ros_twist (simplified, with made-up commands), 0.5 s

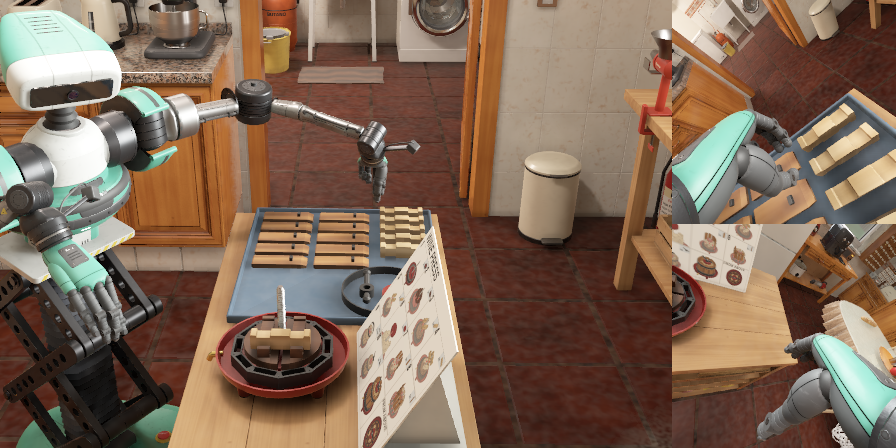R 515 -303 269, 0 0 -100, 100 0 0, 96, tips 15 -12 123, 21 106 124, 4 106 125, -13 107 122, -28 104 102. L 424 661 102, 0 -2 -100, 52 -86 2, 30, tips 15 -24 124, 23 -69 125, 6 -69 125, -10 -40 66, -22 -39 59. Base. Camera 1516 -970 1030, -53 71 -46, 80 60 0

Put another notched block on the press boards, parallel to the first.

right_twist: {linear: {x: 0.000, y: 0.000, z: 0.000}, angular: {x: 0.00, y: 0.00, z: 0.00}}
right_gripper: {position: 0.096}
right_thumb: {thumb_x: 0.000, thumb_y: 0.000, thumb_z: 0.000}
right_index: {index_x: 0.000, index_y: 0.000, index_z: 0.000}
right_middle: {middle_x: 0.000, middle_y: 0.000, middle_z: 0.000}
right_ring: {ring_x: 0.000, ring_y: 0.000, ring_z: 0.000}
right_little: {little_x: 0.000, little_y: 0.000, little_z: 0.000}
left_twist: {linear: {x: 0.003, y: 0.085, z: -0.070}, angular: {x: 0.02, y: 0.00, z: 0.09}}
left_gripper: {position: 0.030}
left_thumb: {thumb_x: 0.000, thumb_y: 0.000, thumb_z: 0.000}
left_index: {index_x: 0.000, index_y: 0.000, index_z: 0.000}
left_middle: {middle_x: 0.000, middle_y: 0.000, middle_z: 0.000}
left_ring: {ring_x: 0.000, ring_y: 0.000, ring_z: 0.000}
left_little: {little_x: 0.000, little_y: 0.000, little_z: 0.000}
cmd_vel: {linear: {x: 0.000, y: 0.000}, angular: {z: 0.000}}
